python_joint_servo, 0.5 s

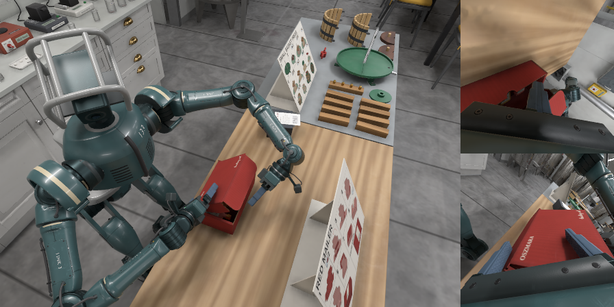R joints 61 38 -70 116 -67 42 -97, 347 62 882, -18 92 -35, 55 39 74, 109. L joints 101 39 -112 71 -21 76 15, 506 123 889, -29 -76 -59, 11 -63 77, 0. Torso joints 248. Base. Camera 702 -343 1706, -34 56 -75, 85 52 0
right.servo_j([1.061, 0.667, -1.217, 2.029, -1.175, 0.735, -1.696])
right.gripper.move(0.109)
left.servo_j([1.767, 0.677, -1.960, 1.245, -0.369, 1.333, 0.258])
left.gripper.move(0.000)
torso.move(0.248)
base.move(0.000, 0.000, 0.000)

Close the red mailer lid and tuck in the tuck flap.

right.servo_j([1.060, 0.664, -1.227, 2.024, -1.182, 0.727, -1.673])
left.servo_j([1.872, 0.736, -1.938, 1.398, -0.360, 1.333, 0.378])
torso.move(0.250)
